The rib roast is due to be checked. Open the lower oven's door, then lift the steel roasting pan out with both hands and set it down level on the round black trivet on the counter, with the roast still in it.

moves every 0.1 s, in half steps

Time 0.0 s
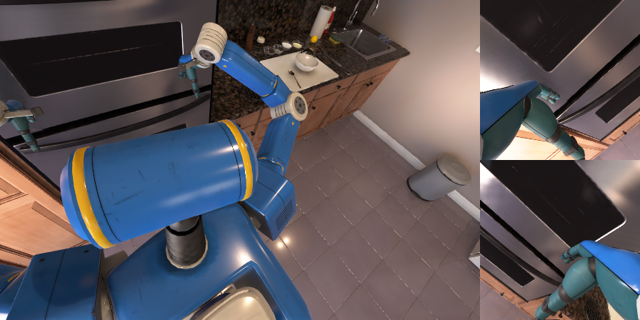C555 R476623411500600500445500584096t515488623i521606624m504606625e562618387 L374637353500600500555500416096t515512623i521394624m504394625e361630264

R501498498 L501498498
B497499500
B488497500
R504496495 B475495501
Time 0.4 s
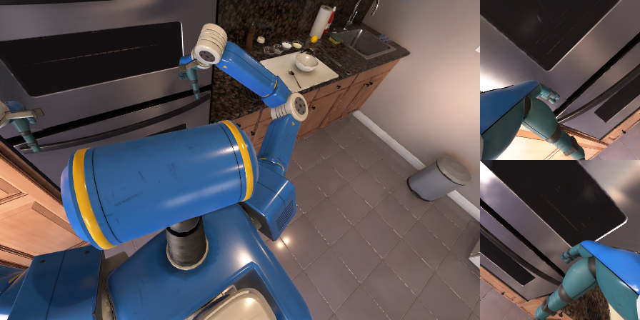C555 R477624410501600499445501584096t515488623i521606624m504606625e563618386 L375638352501600499555499416096t515512623i521394624m504394625e362630263

B463493502
B453490502
B444488502
B437487502
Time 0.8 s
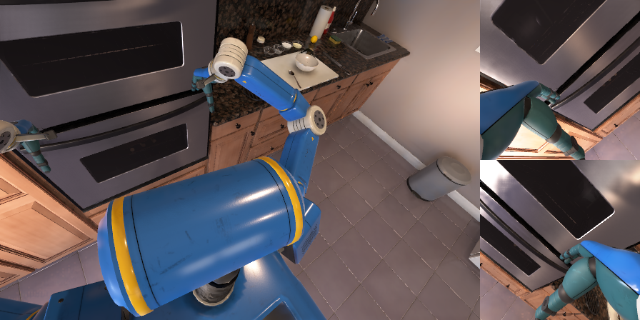C555 R492623393500600500445500583096t515488623i521606624m504606625e575617373 L390637335500600500555500417096t515512623i521394624m504394625e375630249

B434486502
B433485502
B434486502
B439488502
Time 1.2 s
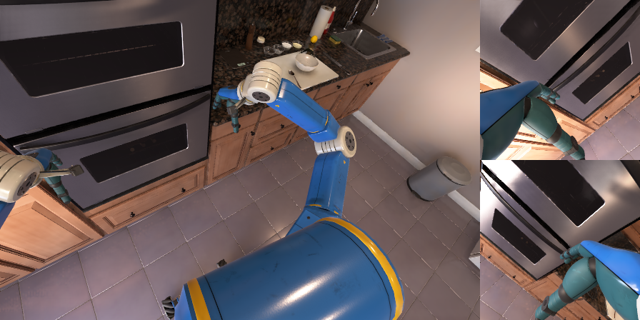C555 R511623374500600500444500583096t515488623i521606624m504606625e594618354 L410637315500600500556500417096t515512623i521394624m504394625e395630229

L500498500 B445489502
B454490502
B465493501
B478495501
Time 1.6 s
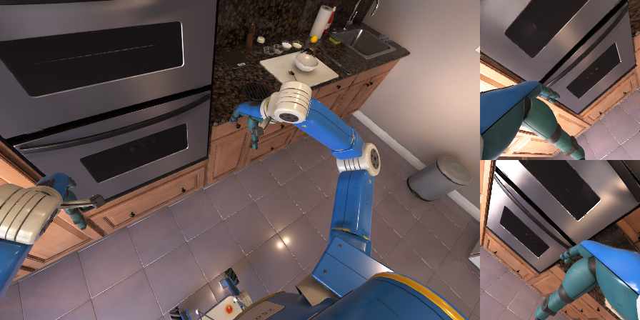C555 R524623361500600500444500583096t515488623i521606624m504606625e608618341 L423636302500600500556500417096t515512623i521394624m504394625e409630215

B491498500
hold
hold
hold
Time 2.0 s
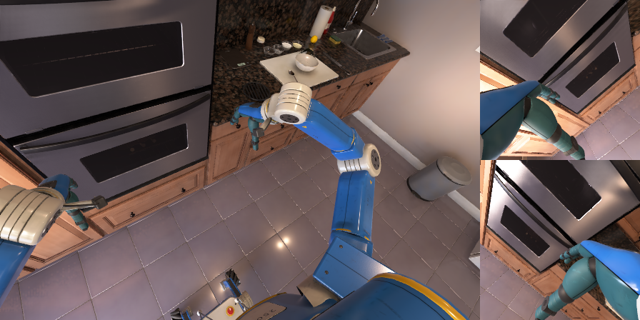C555 R523624362500600500444501583096t515488623i521606624m504606625e609618339 L422637303500600500556500417096t515512623i521394624m504394625e411630213

hold
hold
hold
hold
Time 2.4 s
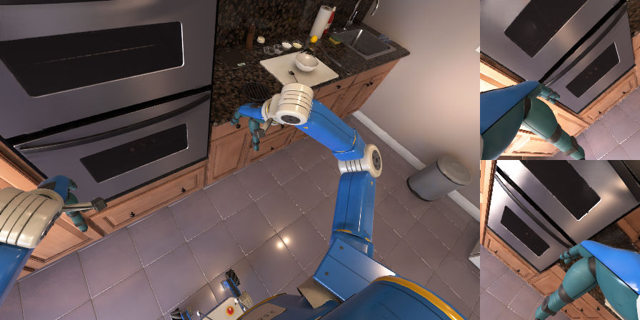C555 R524623361500600500444500583096t515488623i521606624m504606625e609618339 L423637301500600500556500417096t515512623i521394624m504394625e411630213

hold
hold
hold
R502496496
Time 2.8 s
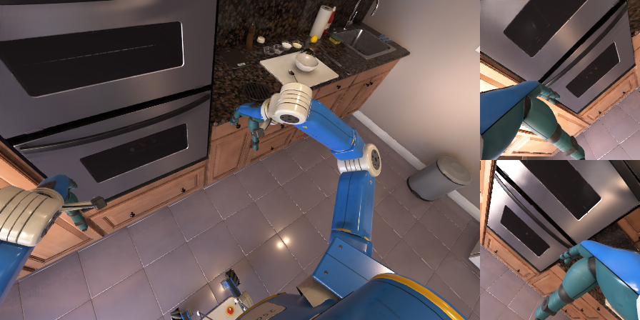C555 R524623361500600500444500583096t515488623i521606624m504606625e609618339 L423637302500600500556500417096t515512623i521394624m504394625e411630213

R502498496 L502498496
R501506498e497510501 L501506498e501510503
R501520498e497522501 L501520498e501522503
R501532498e497536501 L501532498e501536503
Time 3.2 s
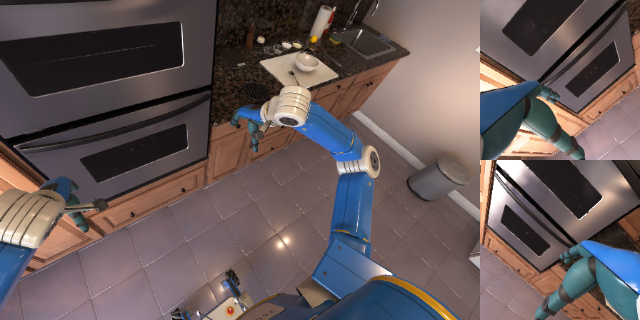C555 R524626361500600500444500583096t515488623i521606624m504606625e609619339 L423639302500600500556500417096t515512623i521394624m504394625e411631213

R501542498e497546501 L501542498e501544503
R501552498e500554500 L501552498e499554502
R503560497e502558501 L501560498e500560500
R503552497e502550501 L501552498e500552500
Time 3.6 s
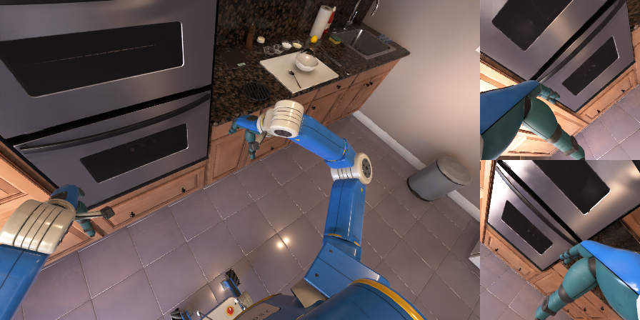C555 R524636361500600500444500583096t515488623i521606624m504606625e610628339 L423650302500600500556500417096t515512623i521394624m504394625e411641213

R502540496e500542500 L502540496e500540500
R501540498e497542501 L502540496e500542500
R501538498e497542501 L502538496e501542503
R501540498e497544501 L501540498e501544503
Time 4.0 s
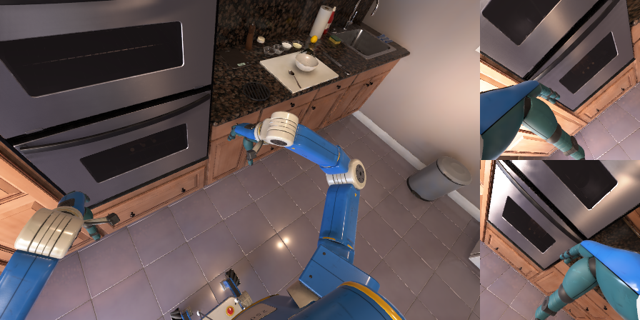C555 R524644361500600500444500583096t515488623i521606624m504606625e610637339 L423658302500600500556500417096t515512623i521394624m504394625e411649213

R499540497e497544501 L501540498e501544503
R502544496e497548501 L501544498e501548503
R502544496e497548501 L501544498e501548503
R501542498e497548501 L501544498e501548503
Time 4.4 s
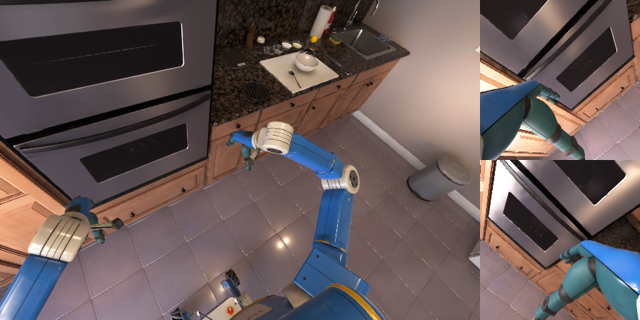C555 R524653361500600500444500583096t515488623i521606624m504606625e610645339 L423666302500600500556500417096t515512623i521394624m504394625e411657213

R501548498e497550501 L502548496e499550502
R501544498e497548501 L501544498e501548503
R501544498e497548501 L501544498e501548503
R501544498e497550501 L503544499e501548503
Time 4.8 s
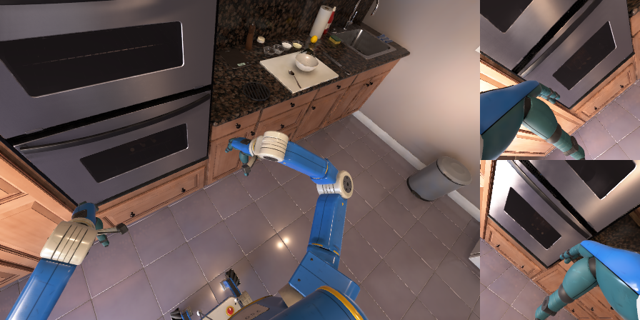C555 R524661361500600500444500583096t515488623i521606624m504606625e610654339 L423674302500600500556500417096t515512623i521394624m504394625e411666213

R501548498e497552501 L503548497e501552503
R502550496e497554501 L501548498e501552503
R501548498e497554501 L501548498e501552503
R501544498e497552501 L501544498e501550503
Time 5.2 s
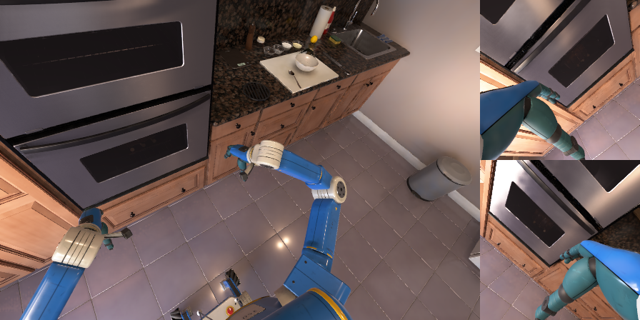C555 R524672361500600500444500583096t515488623i521606624m504606625e610664339 L423685302500600500556500417096t515512623i521394624m504394625e411676213

R501536498e495548502 L501538498e500548504
R503526497e495536502 L501526498e500536504
R503514499 L501512498e501520507
R503504499 Le500504500
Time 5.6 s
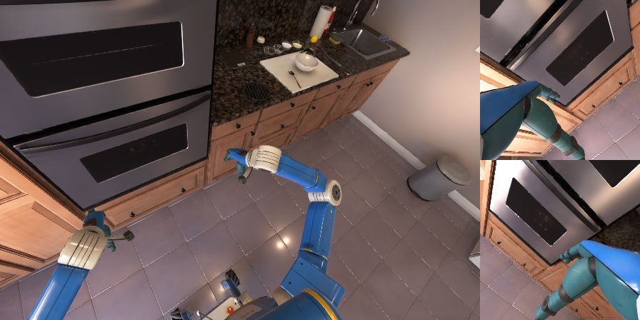C555 R524676361500600500444500583096t515488623i521606624m504606625e609671339 L423690302500600500556500417096t515512623i521394624m504394625e411683213

hold
hold
hold
R501498498 L501500498
E505508
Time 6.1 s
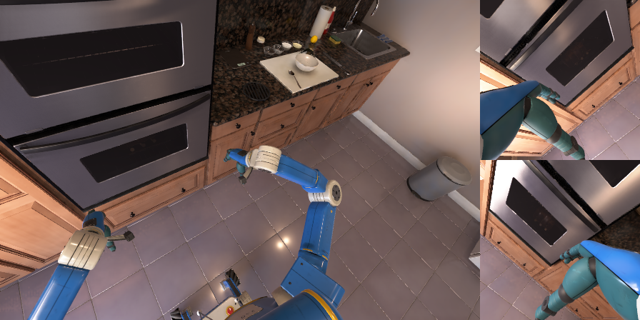C555 R524676361500600500444500583096t515488623i521606624m504606625e609671339 L423690302500600500556500417096t515512623i521394624m504394625e411682213

E515526
E524541
E524541
hold
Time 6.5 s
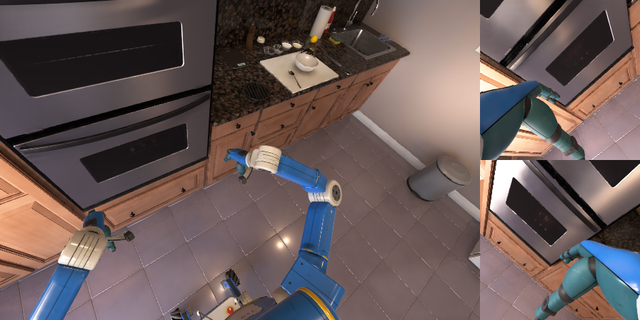C555 R524676361500600500444500583096t515488623i521606624m504606625e609671339 L423690302500600500556500417096t515512623i521394624m504394625e411682213

hold
hold
hold
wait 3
R499498497
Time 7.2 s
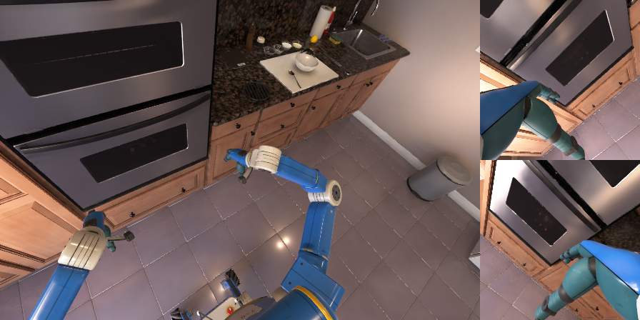C555 R524676361500600500444500583096t515488623i521606624m504606625e609671339 L423690302500600500556500417096t515512623i521394624m504394625e411682213

R497500494497498501500
R491504488494496503500e500500500
R483508481489492507500e503502499
R475510471483488509500e503500499
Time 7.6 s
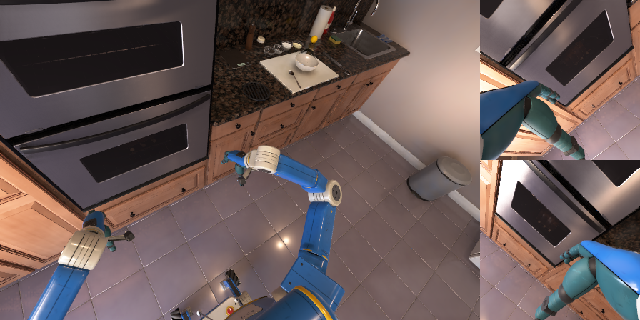C555 R521678359498600495441503581096t515488623i521606624m504606625e609671339 L423690302500600500556500417096t515512623i521394624m504394625e411683213

R468512463479484513500e500502500
R462512454472482516500e500500500
R456512444465482521500e500502500
R452506435458482524500e500500500
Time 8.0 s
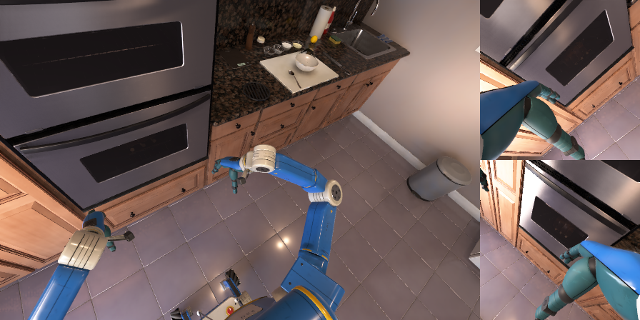C555 R513680349489596475432511572096t515488623i521606624m504606625e610671339 L423690302500600500556500417096t515512623i521394624m504394625e411683213

R451500430453484526500e500500500
R448488426446486529500e500500500
R449478424439488534500e500502500
R449464429432492537500e503502499
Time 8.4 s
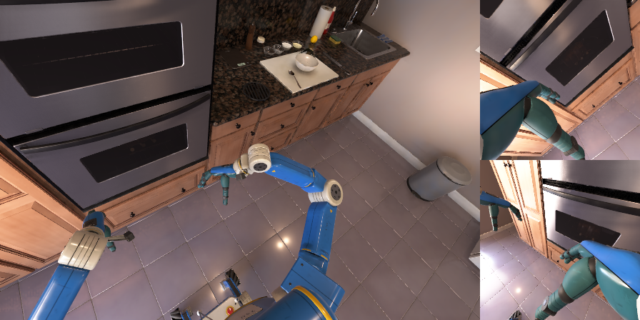C555 R503678334476578442423520560096t515488623i521606624m504606625e610670339 L423690302500600500556500417096t515512623i521394624m504394625e411683213

R451450437427498538500e503502499
R450434450419506539500e503502499
R452420472415512538500e503502499
R454412499412520536500e503502499
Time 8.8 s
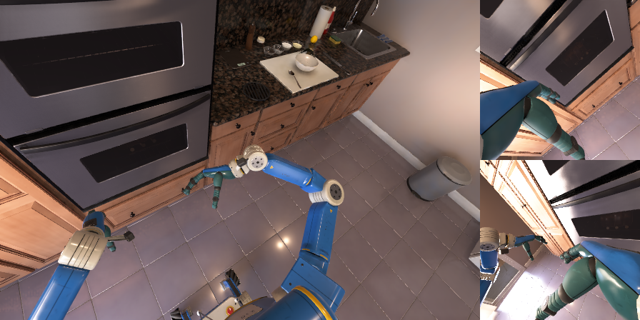C555 R494666326461539417419528551096t515488623i521606624m504606625e610670339 L423690302500600500556500417096t515512623i521394624m504394625e411683213

R458410529408528534500e503502499
R458412559404536534500e502508501
R448414588405544535500e487506506
R435418608411548534500e464506514
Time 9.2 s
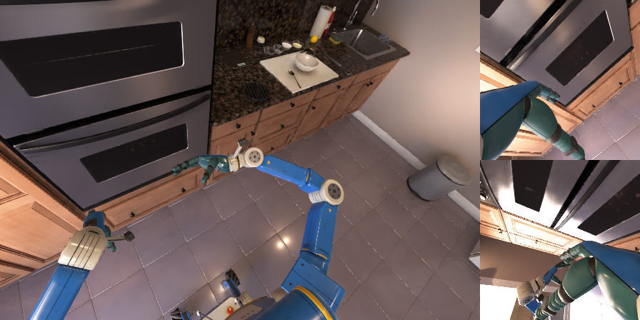C555 R483645338439471426422541548096t515488623i521606624m504606625e610671339 L423690302500600500556500417096t515512623i521394624m504394625e411683213

R422428617419552531500e445504519
R422448617428554525500e435506520
R427474617430554517500
R436498613432554509500
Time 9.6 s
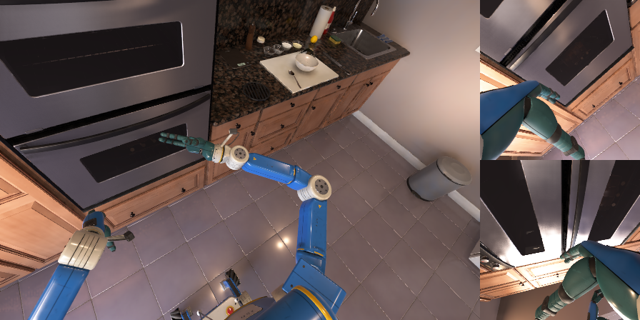C555 R469636363429436472432554550096t515488623i521606624m504606625e600671342 L423690302500600500556500417096t515512623i521394624m504394625e411683213

R446522605433552503500e431494511
R453542596435552497500e435496508
R460562581439548490500e436502507
R467570564446546485500e438496503
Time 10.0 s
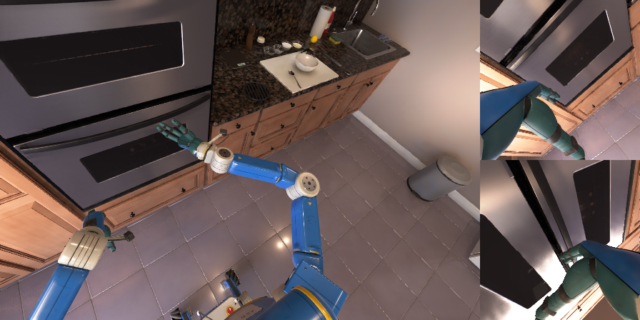C555 R460645383426437522449574543096t515488623i521606624m504606625e588671344 L423690302500600500556500417096t515512623i521394624m504394625e411682213

R476576549451542481500e442494501
R483576534456538481500
R490574522461534480500
R495572513464530479500
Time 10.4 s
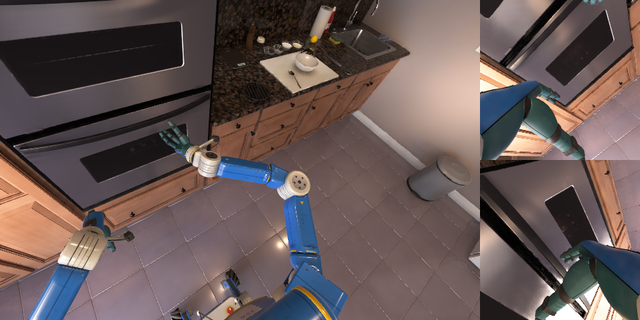C555 R457659390428454552466589532096t515488623i521606624m504606625e578670344 L423690302500600500556500417096t515512623i521394624m504394625e411683213

R499562506470526480500
R502554501475522483500
R504542498481518484500
R506532497485514486500
